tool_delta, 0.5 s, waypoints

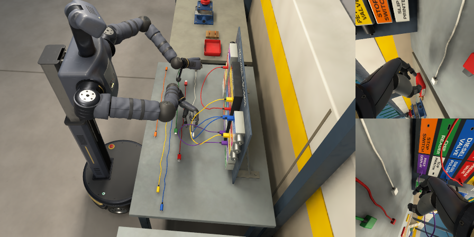R 71 1178 891, -2 56 -83, 100 -1 -3, 16, tips 15 25 125, 15 69 126, 7 43 74, -10 40 66, -21 39 59. L 122 1178 1394, 15 57 80, -98 0 18, 16, tips 15 -25 124, 16 -69 126, 6 -43 74, -10 -40 66, -22 -39 60. Base. Camera 1260, 0 78 62, 100 0 0

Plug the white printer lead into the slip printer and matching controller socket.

R523512512510502505499t500500500i500500500m500500500r500500500l500500500 L501505541494500496499t500500500i500500500m500500500r500500499l500500500 B500500500
